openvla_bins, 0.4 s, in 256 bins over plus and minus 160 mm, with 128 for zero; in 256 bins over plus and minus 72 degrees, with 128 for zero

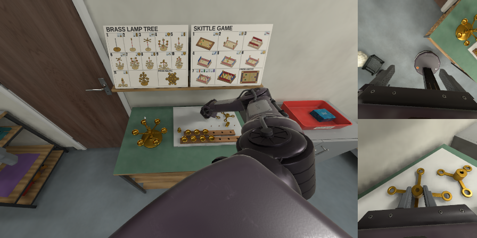R 265 -59 973, 40 -9 91, 85 41 -34, 27. L -407 114 229, 0 64 77, 78 -48 40, 110. Base. Head -39 50. Camera 752, 0 -64 -77

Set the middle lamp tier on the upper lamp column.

106 111 76 128 115 113 0 128 128 128 128 128 128 255 128 128 128 128 128
